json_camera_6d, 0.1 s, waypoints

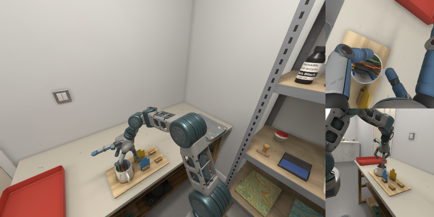R -250 273 662, -48 83 28, -30 -46 84, 41, tips 0 -30 158, 120 0 142, 0 30 158, -122 0 140. Base. Camera 724, 0 -88 -48
{"arm": {"position": [-0.250, 0.273, 0.662], "rotation": [-0.823, -0.324, -0.467, -0.297, -0.456, 0.839], "gripper": 0.041, "thumb": [0.000, -0.030, 0.158], "index": [0.120, 0.000, 0.142], "middle": [0.000, 0.030, 0.158], "ring": [-0.122, 0.000, 0.140]}, "base": [0.000, 0.000, 0.000]}

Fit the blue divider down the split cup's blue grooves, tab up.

{"arm": {"position": [-0.246, 0.271, 0.663], "rotation": [-0.844, -0.387, -0.371, -0.166, -0.469, 0.867], "gripper": 0.040, "thumb": [0.000, -0.030, 0.158], "index": [0.123, 0.000, 0.139], "middle": [0.000, 0.030, 0.158], "ring": [-0.123, 0.000, 0.140]}, "base": [0.000, 0.000, 0.000]}
